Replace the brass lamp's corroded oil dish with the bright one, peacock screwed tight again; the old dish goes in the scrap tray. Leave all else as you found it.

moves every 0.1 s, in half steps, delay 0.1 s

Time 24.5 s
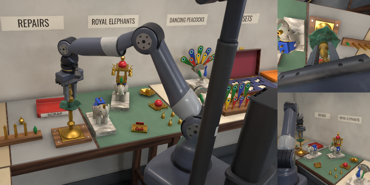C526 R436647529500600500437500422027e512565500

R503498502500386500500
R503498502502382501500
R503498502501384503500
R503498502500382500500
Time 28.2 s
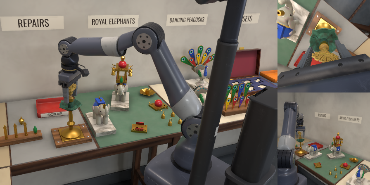C526 R436646529500600500452500412063e512565500

R503498499500524500460
hold
hold
hold
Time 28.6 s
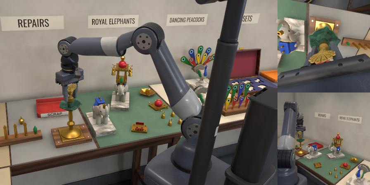C526 R436646529500600500435500424033e512565500

hold
hold
R503498502500500500492
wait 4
R503498502502450501500
R503498502502402501500
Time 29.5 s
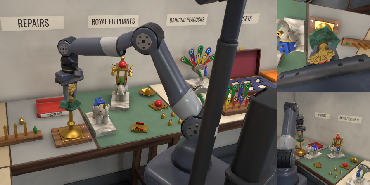C526 R436646529500600500435500424026e511565500

R503498502502384501500
R503498502502384501500
R503498502502386501500
R503498502502384501500
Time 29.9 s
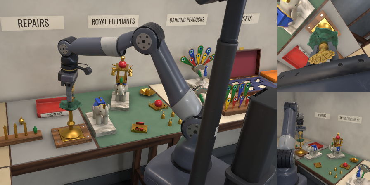C526 R436646529500600500510500400026e512565500

R503498502502384501500
R503498502502384501500
R503498502501382503500
R504498500501384503500
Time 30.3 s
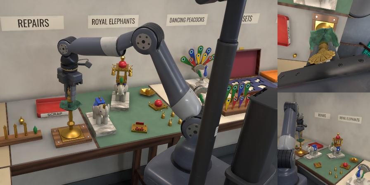C526 R436646529501600500583499444026e511565500

R504498500501386503500
R504498500501382503500
R504498500501382503500
R503498499500390500500
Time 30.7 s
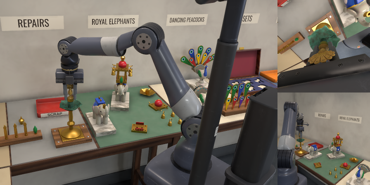C526 R436646529500600500592500539027e512565500

R504498500500426500500
R504498500500464500537
R504498500500486500500
hold
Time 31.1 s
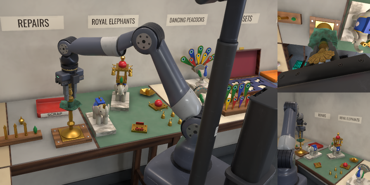C526 R436646529500600500565500576031e512565500

hold
hold
hold
R503498499499508502500
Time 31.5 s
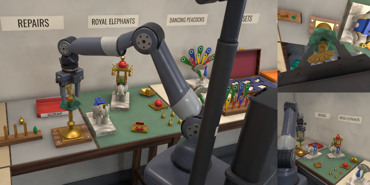C526 R436646529500600500564500577063e512565500

R503498499500550500500
R503498502500594500500
R502500501500616500500
R503498499500620500500
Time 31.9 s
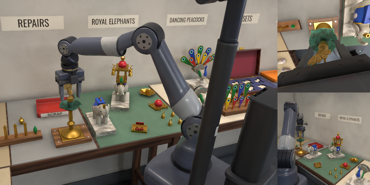C526 R436646529500600500587500549063e512565500

R503498499498618499500
R503498499498618499500
R502498501500616500500
R503498499500618500500
